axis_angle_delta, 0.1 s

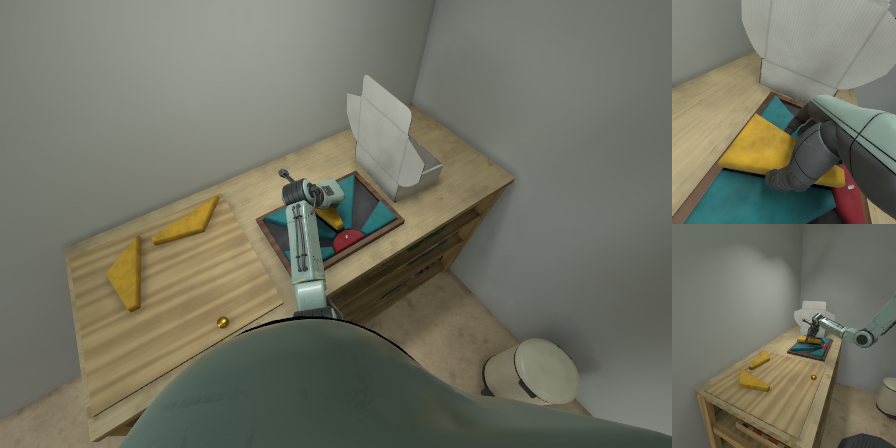R 734 -144 77, 32 11 -94, 32 -95 0, 46, tips 20 12 149, 19 101 150, 8 53 76, -13 51 68. Base. Camera 101 -20 856, 56 -15 -82, -27 -96 0

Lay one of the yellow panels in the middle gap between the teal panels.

position: 0.2 -0.4 -0.2; rotation: -0.22 -0.08 -0.97 0.7; gripper: 3.1; thumb: 0.1 1.4 -0.1; index: 0.1 -1.3 0.0; middle: 0.0 0.0 0.0; ring: 0.0 0.0 0.0
base: 0.0 0.0 0.0
